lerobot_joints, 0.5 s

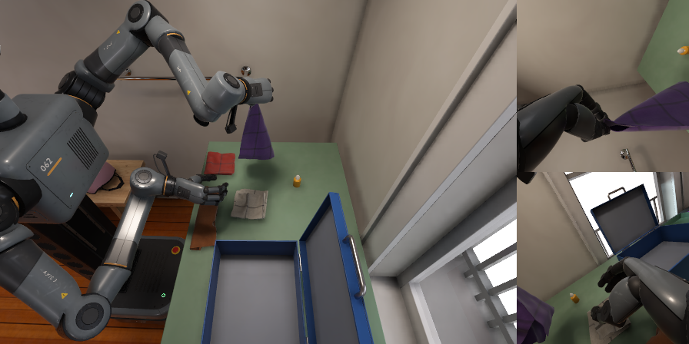R joints 34 34 -73 125 -26 -85 153, 498 51 183, 60 65 -46, 74 -68 0, 38, tips 16 20 123, 26 74 125, 6 74 124, -15 74 121. L joints 120 51 -110 99 70 -105 56, 616 232 385, -22 79 -58, -96 -27 -1, 0, tips 15 -39 124, 24 -50 125, 6 -47 124, -13 -48 121. Torso joints 621. Base. Camera 666 -450 825, -5 65 -76, 100 5 -2
{"right_j1.pos": 34.0, "right_j2.pos": 33.8, "right_j3.pos": -72.6, "right_j4.pos": 124.7, "right_j5.pos": -26.1, "right_j6.pos": -84.6, "right_j7.pos": 153.4, "right_grip.pos": 39, "right_thumb_x.pos": 16.5, "right_thumb_y.pos": 19.8, "right_thumb_z.pos": 123.1, "right_index_x.pos": 26.0, "right_index_y.pos": 74.0, "right_index_z.pos": 124.8, "right_middle_x.pos": 5.6, "right_middle_y.pos": 73.9, "right_middle_z.pos": 124.2, "right_ring_x.pos": -15.0, "right_ring_y.pos": 74.1, "right_ring_z.pos": 120.9, "left_j1.pos": 119.6, "left_j2.pos": 51.4, "left_j3.pos": -110.1, "left_j4.pos": 98.5, "left_j5.pos": 69.8, "left_j6.pos": -104.8, "left_j7.pos": 56.1, "left_grip.pos": 0, "left_thumb_x.pos": 14.8, "left_thumb_y.pos": -39.4, "left_thumb_z.pos": 124.1, "left_index_x.pos": 23.7, "left_index_y.pos": -49.9, "left_index_z.pos": 124.7, "left_middle_x.pos": 5.6, "left_middle_y.pos": -46.8, "left_middle_z.pos": 124.3, "left_ring_x.pos": -12.6, "left_ring_y.pos": -47.6, "left_ring_z.pos": 120.5, "t1.pos": 620.7, "forward.pos": 0.0, "left.pos": 0.0, "turn_left.pos": 0.0}

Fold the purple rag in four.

{"right_j1.pos": 35.8, "right_j2.pos": 20.0, "right_j3.pos": -75.9, "right_j4.pos": 112.3, "right_j5.pos": -32.4, "right_j6.pos": -91.5, "right_j7.pos": 158.4, "right_grip.pos": 39, "right_thumb_x.pos": 16.7, "right_thumb_y.pos": 20.3, "right_thumb_z.pos": 123.2, "right_index_x.pos": 26.3, "right_index_y.pos": 73.2, "right_index_z.pos": 124.7, "right_middle_x.pos": 5.6, "right_middle_y.pos": 74.0, "right_middle_z.pos": 124.2, "right_ring_x.pos": -14.9, "right_ring_y.pos": 74.2, "right_ring_z.pos": 120.8, "left_j1.pos": 119.5, "left_j2.pos": 51.4, "left_j3.pos": -110.1, "left_j4.pos": 98.5, "left_j5.pos": 69.8, "left_j6.pos": -104.7, "left_j7.pos": 56.2, "left_grip.pos": 0, "left_thumb_x.pos": 19.1, "left_thumb_y.pos": -57.9, "left_thumb_z.pos": 117.5, "left_index_x.pos": 22.9, "left_index_y.pos": -37.9, "left_index_z.pos": 120.4, "left_middle_x.pos": 5.6, "left_middle_y.pos": -43.0, "left_middle_z.pos": 122.1, "left_ring_x.pos": -12.2, "left_ring_y.pos": -48.3, "left_ring_z.pos": 120.5, "t1.pos": 621.9, "forward.pos": 0.0, "left.pos": 0.0, "turn_left.pos": 0.0}
